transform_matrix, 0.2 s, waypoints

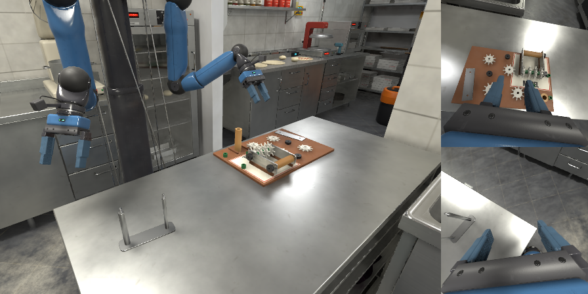R 396 -362 167, 35 -40 -85, -75 -66 0, 94. L 429 368 217, 69 -4 -73, -7 -100 0, 44. Base. Camera 1117 -411 509, -69 57 -45, 63 78 1
right matrix: 0.558 -0.753 0.349 0.396 -0.639 -0.658 -0.399 -0.362 0.530 0.000 -0.848 0.167; gripper: 0.094
left matrix: 0.724 -0.069 0.686 0.429 -0.052 -0.998 -0.045 0.368 0.687 -0.003 -0.726 0.217; gripper: 0.044
base: 0.000 0.000 0.000

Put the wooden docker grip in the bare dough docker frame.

right matrix: 0.558 -0.753 0.348 0.397 -0.639 -0.658 -0.399 -0.361 0.530 0.001 -0.848 0.167
left matrix: 0.725 -0.069 0.686 0.430 -0.052 -0.998 -0.045 0.369 0.687 -0.003 -0.726 0.217
base: 0.006 -0.049 0.024
